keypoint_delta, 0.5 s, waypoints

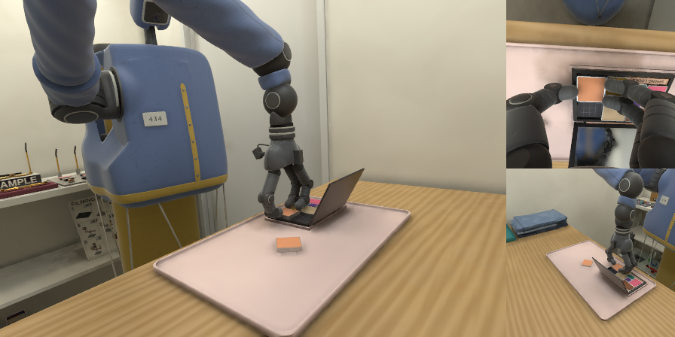R 63 239 689, 0 100 1, 67 -1 74, 39, tips 0 -31 159, 15 30 161, -15 30 160. Camera 260, -1 18 98, 100 7 0

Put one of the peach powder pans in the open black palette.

R499502501493499493503501503t500496500i500504500m500504500
